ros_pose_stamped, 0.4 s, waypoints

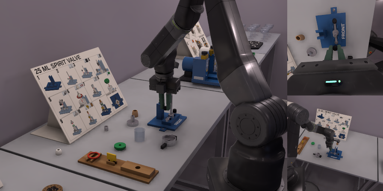R 292 -409 90, -6 -12 -99, -90 43 0, 15. Base. Camera 350 811 578, 2 -94 -34, -100 -2 0
pose: {position: {x: 0.2925, y: -0.4090, z: 0.0896}, orientation: {x: 0.530, y: -0.845, z: 0.038, w: 0.057}}
gripper: {position: 0.0149}
base: {forward: 0.0000, left: 0.0000, turn_left: 0.000}

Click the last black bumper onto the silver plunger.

pose: {position: {x: 0.2838, y: -0.4120, z: 0.0658}, orientation: {x: 0.530, y: -0.845, z: 0.038, w: 0.060}}
gripper: {position: 0.0000}
base: {forward: -0.0002, left: 0.0001, turn_left: 0.000}
